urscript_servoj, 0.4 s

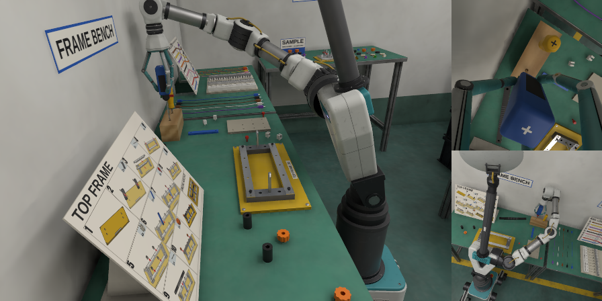R joints 140 39 -102 56 -75 110 11, 705 -294 192, 0 0 -100, -99 -11 0, 42, tips 0 -25 198, 24 13 199, -25 13 199. Torso joints 126. Base. Camera 344 847 510, 11 -88 -46, -99 -9 -7
servoj([2.4434, 0.6805, -1.7721, 0.9756, -1.3084, 1.9227, 0.1844])
rq_move(194)
set_thumb([0.000, -0.025, 0.198])
set_index([0.024, 0.013, 0.199])
set_middle([-0.025, 0.013, 0.199])
set_torso([0.126])
set_base([0.000, 0.000, 0.0000])

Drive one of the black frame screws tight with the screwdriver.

servoj([2.4654, 0.6479, -1.7967, 0.9152, -1.2933, 1.9433, 0.1526])
rq_move(216)
set_thumb([0.000, -0.017, 0.196])
set_index([0.008, 0.006, 0.194])
set_middle([-0.007, 0.007, 0.194])
set_torso([0.129])
set_base([0.000, 0.000, -0.0002])
